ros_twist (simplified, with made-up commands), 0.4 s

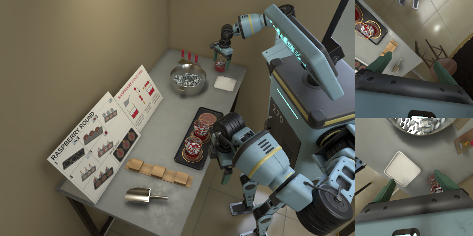R 139 -649 991, 6 4 -100, 38 -93 -2, 102. L 439 177 1187, 0 0 -100, 1 100 0, 110. Base. Camera 688 632 1970, -14 -66 -74, -98 20 1

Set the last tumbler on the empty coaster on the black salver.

right_twist: {linear: {x: -0.102, y: -0.199, z: 0.012}, angular: {x: -0.06, y: 0.07, z: 0.59}}
right_gripper: {position: 0.102}
left_twist: {linear: {x: 0.000, y: 0.000, z: 0.000}, angular: {x: 0.00, y: 0.00, z: 0.00}}
left_gripper: {position: 0.110}
cmd_vel: {linear: {x: 0.000, y: 0.000}, angular: {z: 0.000}}
